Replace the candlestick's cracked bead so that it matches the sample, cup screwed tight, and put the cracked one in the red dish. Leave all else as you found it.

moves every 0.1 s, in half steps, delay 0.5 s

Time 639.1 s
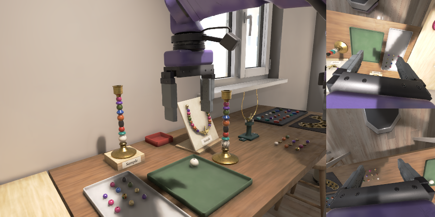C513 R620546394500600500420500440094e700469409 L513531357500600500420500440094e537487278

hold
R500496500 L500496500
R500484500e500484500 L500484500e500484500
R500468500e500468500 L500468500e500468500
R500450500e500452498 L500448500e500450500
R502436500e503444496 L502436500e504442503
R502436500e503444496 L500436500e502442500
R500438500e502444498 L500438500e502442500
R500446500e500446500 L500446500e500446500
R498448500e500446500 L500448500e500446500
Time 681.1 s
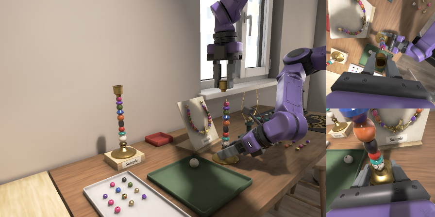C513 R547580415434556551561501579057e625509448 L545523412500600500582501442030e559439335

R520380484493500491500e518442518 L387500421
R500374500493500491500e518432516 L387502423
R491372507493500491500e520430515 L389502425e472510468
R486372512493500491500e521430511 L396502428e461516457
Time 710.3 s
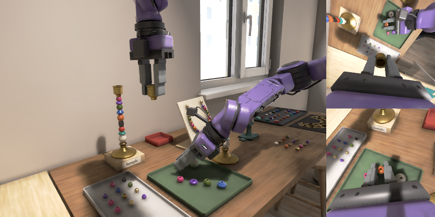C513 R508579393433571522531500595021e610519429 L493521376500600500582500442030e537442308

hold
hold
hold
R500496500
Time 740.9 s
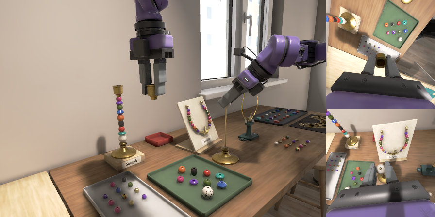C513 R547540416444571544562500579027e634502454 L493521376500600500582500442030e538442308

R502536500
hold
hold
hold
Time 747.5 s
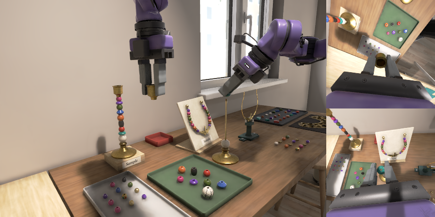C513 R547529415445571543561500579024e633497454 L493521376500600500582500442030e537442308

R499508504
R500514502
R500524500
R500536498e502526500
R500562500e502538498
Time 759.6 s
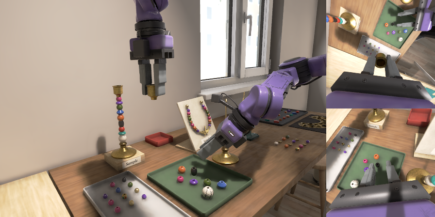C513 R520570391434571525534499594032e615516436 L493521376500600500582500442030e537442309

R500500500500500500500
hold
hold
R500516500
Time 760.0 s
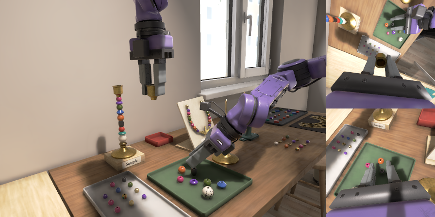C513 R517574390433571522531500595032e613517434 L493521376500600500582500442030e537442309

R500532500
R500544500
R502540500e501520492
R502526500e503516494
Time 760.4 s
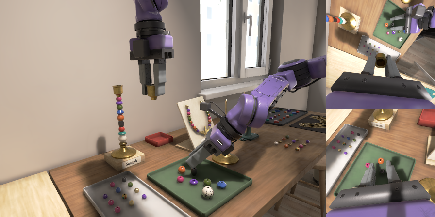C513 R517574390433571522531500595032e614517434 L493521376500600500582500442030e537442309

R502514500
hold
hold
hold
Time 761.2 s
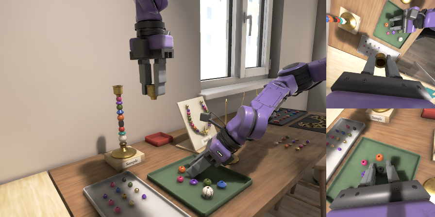C513 R517582390433571522531500595032e614521432 L493521376500600500582500442030e537442309

R500496500
R500474500
R502446500e500478512
R505412505500502500500e501464520
R511390509500506500500e505458525
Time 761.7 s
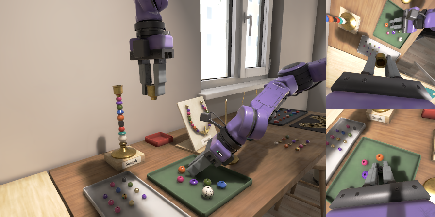C513 R517581390433571522531500595018e614521432 L493521376500600500582500442030e537442309

R520376519500512500500e507452527
R529374526500516500500e509448527
R536374531500520500500e511444528
R540376533500522500500e509442523
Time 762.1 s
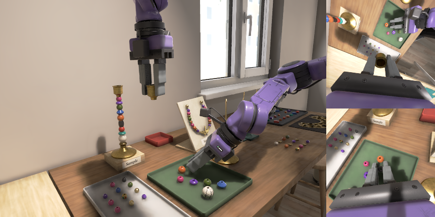C513 R517574390433571522531500595018e614518434 L493521376500600500582500442030e537442309

R542378536500524498500e513442524
R547382540502524498500e517440524
R558394550502524498500e526442530
R571410560502526500500e539446537 Le500500500
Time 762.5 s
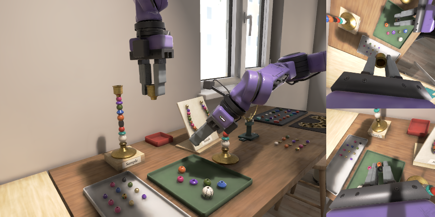C513 R521554394434571527538501592018e615509439 L493521376500600500582500442030e537442309

R580438567500526500500e553458543 Le502502500
R584466569500524500500e559472544
R573488562e561486542
R558502548e552498533
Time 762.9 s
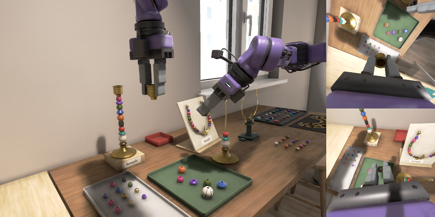C513 R527537399438571534548500588018e617502442 L493521376500600500582500442030e537442309

R540512533500504498500
R527518522
hold
R507508505
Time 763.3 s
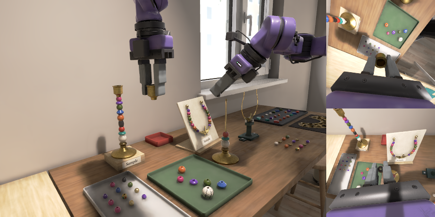C513 R540527410443570542560500580018e625495449 L493521376500600500582500442030e538442309

hold
hold
hold
R500500500
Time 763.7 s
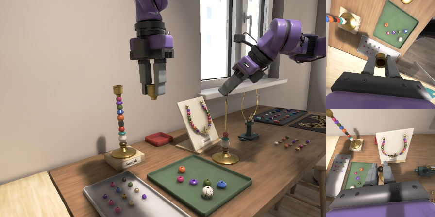C513 R547528415444571544562500579018e633495454 L493521376500600500582500442030e538442309

R498502502
R498508502
R500516500
R500526500
R502540498e504526503
R500570500e500542498
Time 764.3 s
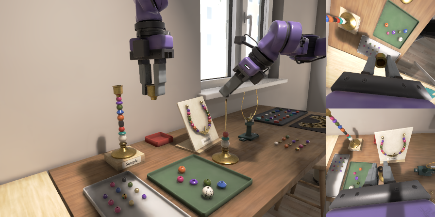C513 R547529416444571544562500579018e633495454 L493521376500600500582500442030e538442309

R500598500e506556501
R500616500e506560499
R500614500e503554494
R502590500e503544494
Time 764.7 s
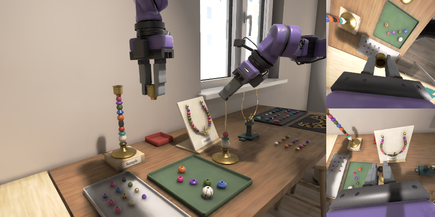C513 R547533416444571544562500579018e633497454 L493521376500600500582500442030e538442309

R502562498
R502532498
hold
R500504500
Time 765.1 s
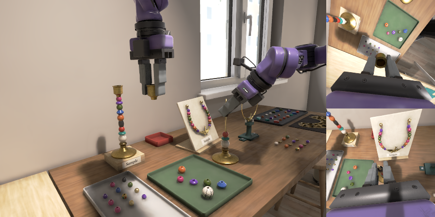C513 R547550416445571544562500579018e634506454 L493521376500600500582500442030e538442309

hold
hold
hold
R500498500500500500519
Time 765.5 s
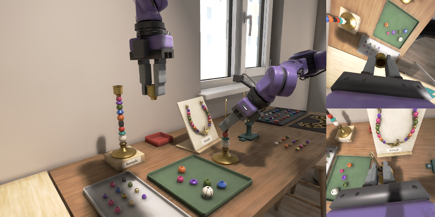C513 R547558416444571544562500579018e634510453 L493521376500600500582500442030e538442309

hold
hold
hold
R507500495
R513500490
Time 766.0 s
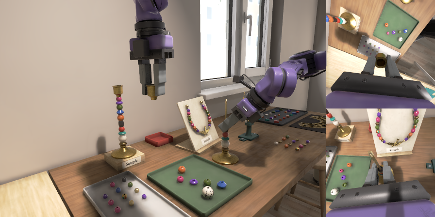C513 R547558416444571544562500579018e634510453 L493521376500600500582500442030e538442309

R527500479
R540500469e504508501
R545506445500498500500e493514493
R539518416500492500500e473524478
R503528402500484500500e450526463
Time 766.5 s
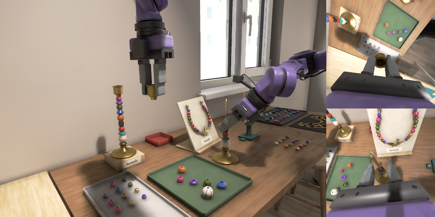C513 R547558416444571544562500579037e634510453 L493521376500600500582500442030e538442309

R451534409500478500500e437522454
R402530435500476500500e436512451
R370524463500474500500e441502454
R355518481500474500500e447496457
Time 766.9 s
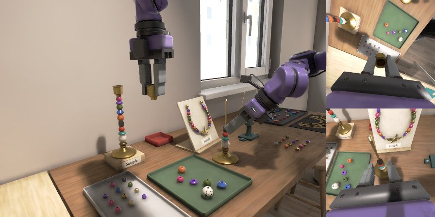C513 R552558411444571544561500579037e634511453 L493521376500600500582500442030e538442309

R350514491500472500500e449494455
R353516495498474502500e450496451
R357522496498474502500e452500447
R381530497500478502500
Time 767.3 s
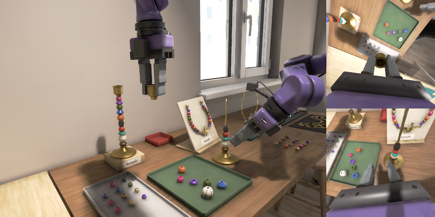C513 R545564396440571537552499586037e623514444 L493521376500600500582500442030e538442309

R420540498500484502500
R460538501
R486526502
hold
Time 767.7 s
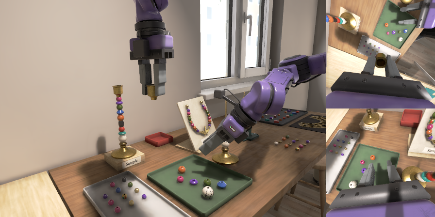C513 R524566394436571529540499591037e616514438 L493521376500600500582500442030e538442309

hold
hold
R500518502
R500534500e501520492
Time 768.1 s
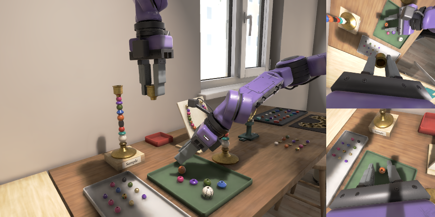C513 R508573393433571522531499595037e610515431 L493521376500600500582500442030e538442309

R500544500e500524488
R500540498e501522490
R500526500e501512494
Re501508496
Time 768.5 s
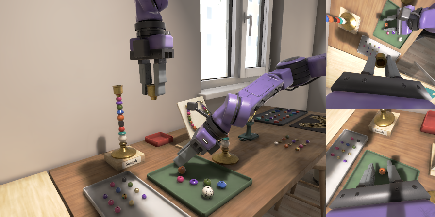C513 R508574393433571522531500595037e610515430 L493521376500600500582500442030e538442309

hold
hold
hold
R500498500500500500481
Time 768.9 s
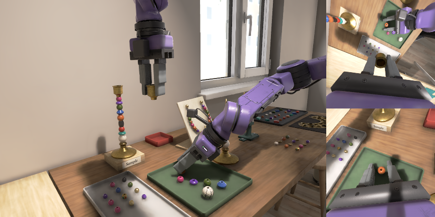C513 R508581393433571522531500595037e610519429 L493521376500600500582500442030e538442309

hold
hold
hold
R500496500
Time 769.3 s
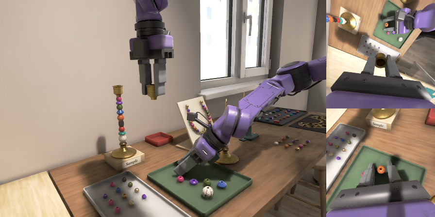C513 R508581393433571522531500595037e610519428 L493521376500600500582500442030e538442309

R500474500
R502444500
R509408505500504500500e503460525
R519386511500506500500e510454534
R532374520500512500500e515450538
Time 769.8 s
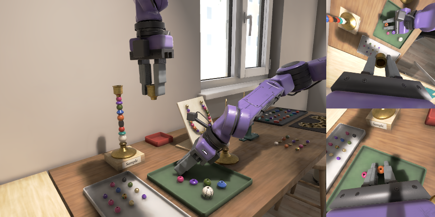C513 R508581393433571522531500595021e610519428 L493521376500600500582500442030e538442309

R543372526500516500500e519446541
R554376533500520500500e523444541
R558378536500522498500e523446537
R562380538500524498500e526442536
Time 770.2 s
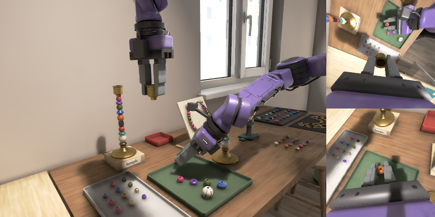C513 R508572393433571522532500595021e610515430 L493521376500600500582500442030e538442309

R566384539500524498500e524438531
R577396544502526500500e534440535
R588412550502526500500e543444538
R597440557500524500500e559456546
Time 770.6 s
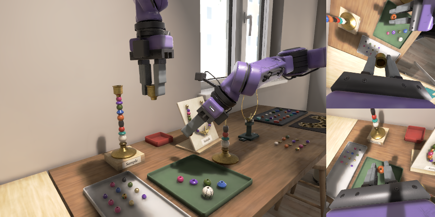C513 R516551398435571528540501592021e613507437 L493521376500600500582500442030e538442309

R599468557500522498500e564468547
R586488550500516498500e559484540
R568502539
R545512526
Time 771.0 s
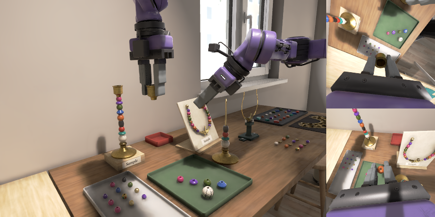C513 R529531405440570538553500585021e620495445 L493521376500600500582500442030e538442309

R530518516
R517514508
hold
hold
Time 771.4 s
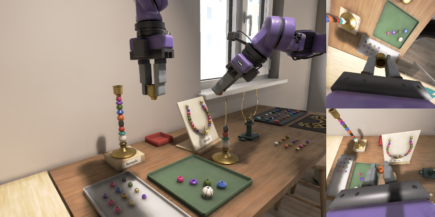C513 R542526413443570543561500579021e628492451 L493521376500600500582500442030e538442309

hold
R500502500
R500504500
R500510502
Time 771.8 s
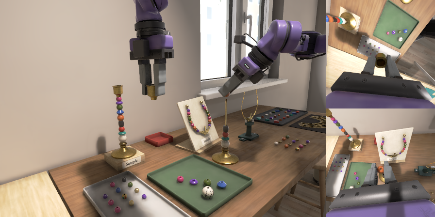C513 R547529416444571544562500579021e634492454 L493521376500600500582500442030e538442309

R500514500
R500522500
R500532500e498524500
R500558500e500536500 Le500500500
R500582500e500546500
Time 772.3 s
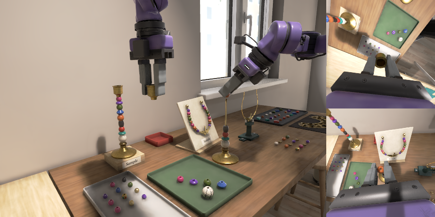C513 R547529416444571544562500579021e634492454 L493521376500600500582500442030e538442309

R500594500e502550500
R500590500e499548496
R502570500
R502550498
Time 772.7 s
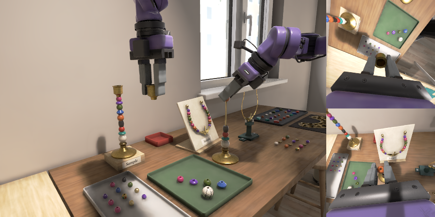C513 R547533416444571544562500579021e634494454 L493521376500600500582500442030e538442309

hold
R500512498
R500502500
hold
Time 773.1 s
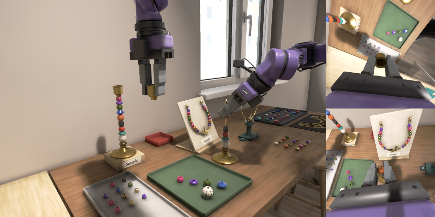C513 R547548416445571544562500579022e633502454 L493521376500600500582500442030e538442309

hold
R500498500500500500516
hold
hold
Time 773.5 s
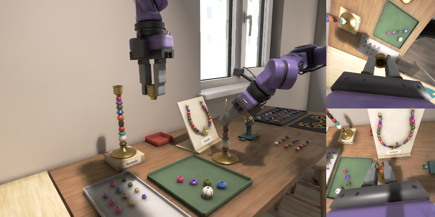C513 R547553416444571544562500579021e633505454 L493521376500600500582500442030e538442309

hold
R502500498
R509500493
R520500484
R536500474e502502500
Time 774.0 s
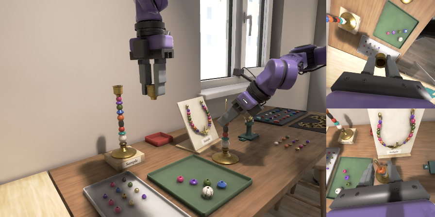C513 R547553416444571544562500579037e633504454 L493521376500600500582500442030e538442309

R545502462e500504500
R546512439500494500500e489512492
R537522418500488500500e470516480
R507536402500482500500e450526465
R475542396500478500500e437532454
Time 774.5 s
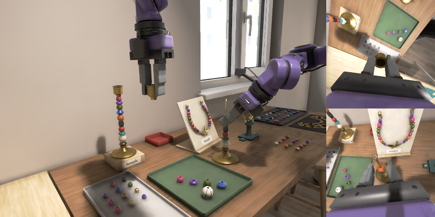C513 R549553414444571544562500579037e633504454 L493521376500600500582500442030e538442309

R444544400500474500500e433530445
R428540404500472500500e435526441
R419538409500472500500e439522440
R417536412498472500500e444520438
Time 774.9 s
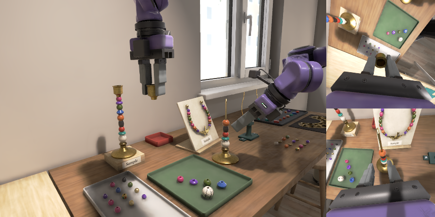C513 R556555404442571541558500581037e632506453 L493521376500600500582500442030e538442309

R422540419498474500500e451520441
R430546430498476500500e461520446
R452548451500482502500e475520460
R473546472e487520474
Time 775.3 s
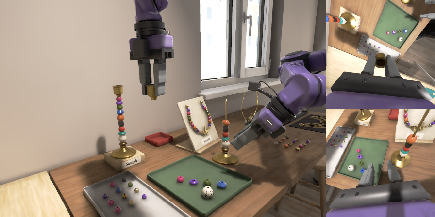C513 R545563386437571532545499589037e619511442 L493521376500600500582500442030e538442309

R489530491
hold
hold
hold
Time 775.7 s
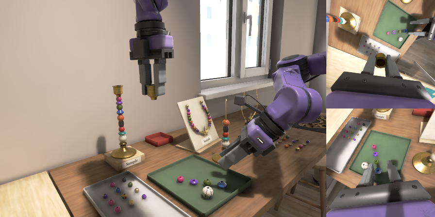C513 R534570374434571523533499594037e611515432 L493521376500600500582500442030e538442309

R500500500
hold
R500508500
R500526500
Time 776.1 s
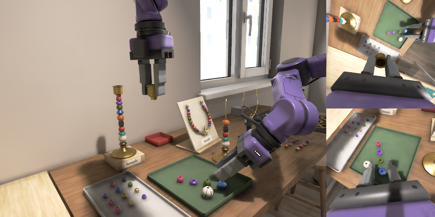C513 R532574373433571522531500595037e611516431 L493521376500600500582500442030e538442309

R500538500
R500542500
R500532500e503516494
R502520500
hold
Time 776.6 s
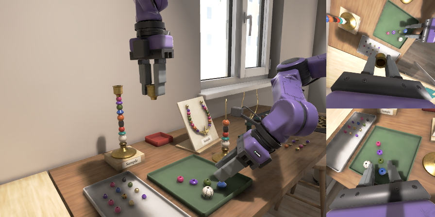C513 R532575372433571522531500595037e611517431 L493521376500600500582500442030e538442309

R502502500
hold
hold
R500500500500500500481
